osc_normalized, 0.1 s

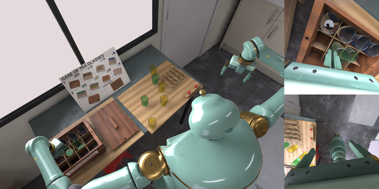R 341 -361 317, 1 0 -100, -74 -67 -1, 110. L 344 673 130, 4 -6 -100, 56 -83 7, 5. Base. Camera -18 280 1066, 50 -15 -85, -35 -93 -5

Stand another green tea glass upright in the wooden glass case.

[0.000, 0.000, 0.000, 0.000, 0.000, 0.000, -1.00, 0.003, 0.000, -0.054, 0.000, 0.000, 0.000, 0.99, 0.000, 0.000, 0.000]
